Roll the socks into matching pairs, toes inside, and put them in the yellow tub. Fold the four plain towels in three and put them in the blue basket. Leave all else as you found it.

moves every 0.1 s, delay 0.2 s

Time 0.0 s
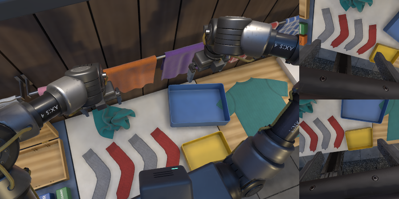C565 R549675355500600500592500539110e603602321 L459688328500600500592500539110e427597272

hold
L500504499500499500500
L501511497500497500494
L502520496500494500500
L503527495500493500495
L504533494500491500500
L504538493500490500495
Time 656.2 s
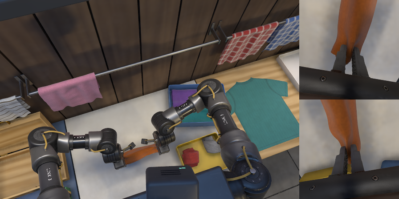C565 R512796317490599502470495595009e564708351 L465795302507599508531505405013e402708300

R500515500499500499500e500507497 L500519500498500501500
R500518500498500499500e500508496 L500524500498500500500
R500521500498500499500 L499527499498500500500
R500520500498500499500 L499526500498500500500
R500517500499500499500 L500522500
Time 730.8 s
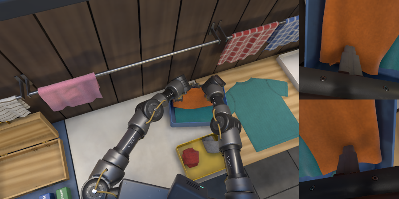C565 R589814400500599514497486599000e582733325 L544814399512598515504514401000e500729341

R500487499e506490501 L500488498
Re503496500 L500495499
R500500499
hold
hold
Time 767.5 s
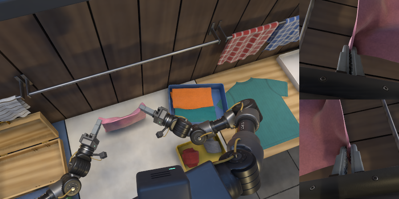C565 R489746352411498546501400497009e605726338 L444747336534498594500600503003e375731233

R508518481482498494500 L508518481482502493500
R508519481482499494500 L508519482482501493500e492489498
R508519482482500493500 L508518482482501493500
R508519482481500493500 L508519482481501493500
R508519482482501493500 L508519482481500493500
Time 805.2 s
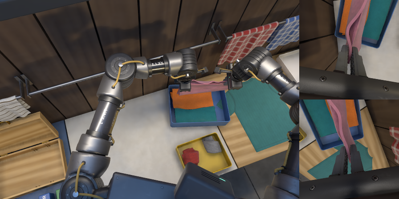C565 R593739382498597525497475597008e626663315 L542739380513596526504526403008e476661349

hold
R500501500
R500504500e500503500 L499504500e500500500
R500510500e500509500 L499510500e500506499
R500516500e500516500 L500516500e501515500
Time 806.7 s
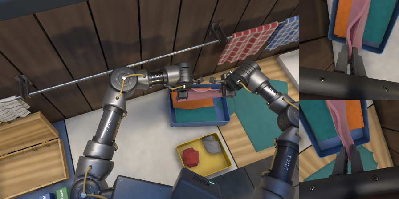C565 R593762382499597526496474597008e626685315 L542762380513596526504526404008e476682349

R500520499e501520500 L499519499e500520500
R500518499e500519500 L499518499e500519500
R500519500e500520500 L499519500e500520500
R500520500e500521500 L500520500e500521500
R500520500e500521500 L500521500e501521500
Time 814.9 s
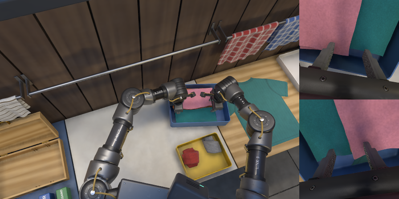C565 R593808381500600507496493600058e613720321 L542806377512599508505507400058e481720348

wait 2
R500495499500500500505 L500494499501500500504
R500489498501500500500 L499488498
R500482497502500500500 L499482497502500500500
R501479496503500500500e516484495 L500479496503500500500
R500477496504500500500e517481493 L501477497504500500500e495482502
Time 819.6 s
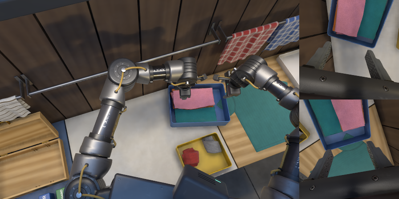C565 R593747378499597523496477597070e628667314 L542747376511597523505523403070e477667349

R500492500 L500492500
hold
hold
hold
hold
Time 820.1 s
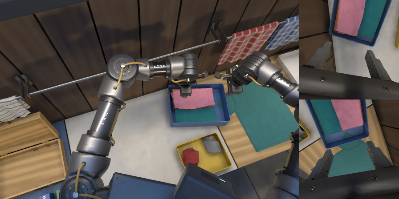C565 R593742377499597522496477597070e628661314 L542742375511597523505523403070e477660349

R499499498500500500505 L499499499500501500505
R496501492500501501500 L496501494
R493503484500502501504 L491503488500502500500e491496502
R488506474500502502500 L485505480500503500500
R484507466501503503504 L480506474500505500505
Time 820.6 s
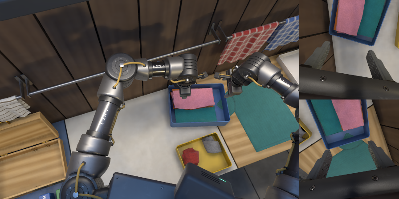C565 R592742376498597523497477597076e629661314 L541742374512597523504523403075e476660349

R480508460501504503500 L477508469500506500500
R479509456500505503505 L475509467500506500504e476503504
R478510455500505504500e509505494 L474510466500506500500e479494502
R479510456500505504503e505497496 L474510466500506500504e482492501
R480509457500504504500e501496499 L476509467500505500500e486494500
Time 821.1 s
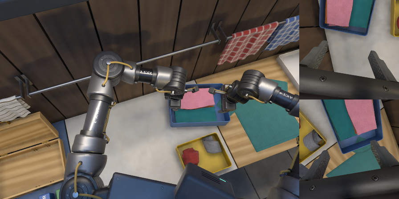C565 R583746357496597524504476597085e635664310 L531746360514596523495523403084e466660351

R482507461500504503500 L478508471500505500500e487502501
R485506469500503503500 L482507477500504500500e490505501
R489505478500502502500 L487506483500503500500e493504501
R494504488 L493503491
R498502495499501501505 L498501496499501501505
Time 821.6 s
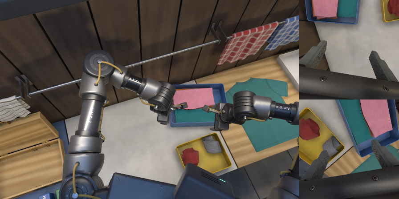C565 R574750339492596526513475596088e636664309 L520750346516596522487524404088e458659352

hold
R500499500500500500500 L501500500500500500500
L500499500500500500497
R499499500500500500497
hold
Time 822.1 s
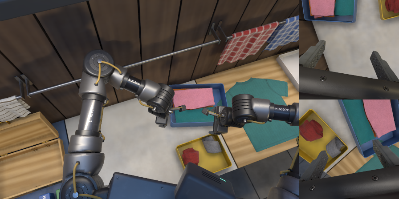C565 R573751337491596526514476596093e636665309 L519751344516596522486524404093e457659352

R500500500
hold
hold
L500500500
hold
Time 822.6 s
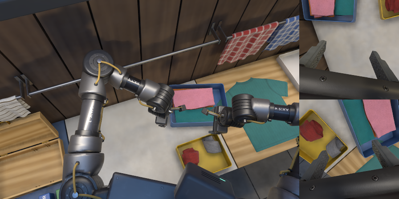C565 R573751337491596525514476596090e636665309 L519751344515596521486524404090e457659352

hold
hold
hold
hold
hold
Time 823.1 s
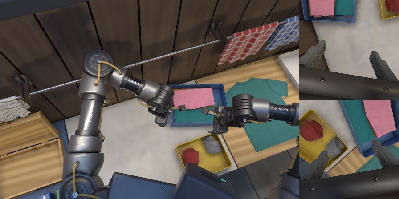C565 R573751337491596525514476596090e636665309 L519751345515596521486524404090e457659352

hold
hold
hold
hold
hold
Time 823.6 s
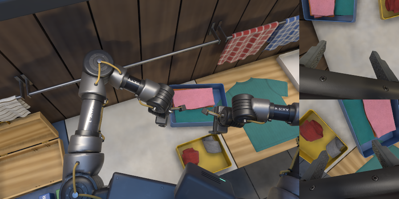C565 R573751337491596525514476596090e636665309 L519751345515596521486524404090e457659352

done
